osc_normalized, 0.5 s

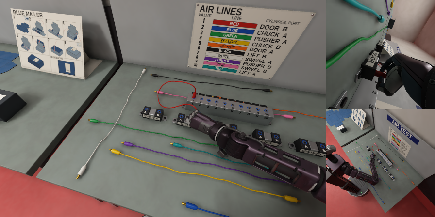R 498 -130 47, 91 -2 -40, 8 99 14, 1, tips 11 29 89, 16 48 91, 6 38 53, -8 36 47, -18 35 43. Base. Head 0 50. Camera 125 -2 534, 64 0 -76, 0 -100 0

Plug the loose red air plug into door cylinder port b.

[0.006, -0.004, 0.039, -0.080, 0.004, 0.002, 1.00, 0.002, 0.004, -0.009, 0.000, 0.000, 0.000, 0.000, 0.000, 0.000, 0.000, 0.000, 0.000, 0.000, 0.000, 0.000, 0.000, 0.000, 0.000, 0.000, 0.000]
